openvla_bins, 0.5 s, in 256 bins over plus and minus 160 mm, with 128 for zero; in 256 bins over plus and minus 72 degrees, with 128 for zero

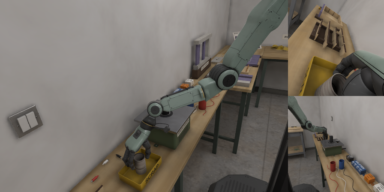R -21 310 867, 8 89 44, -82 32 -48, 71, tips 19 11 148, 31 101 150, 8 101 150, -13 49 78. Camera 1507, -9 -89 -44

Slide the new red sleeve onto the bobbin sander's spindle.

126 81 109 128 128 128 155 128 128 128 128 127 128 128 128 128 128 128 128
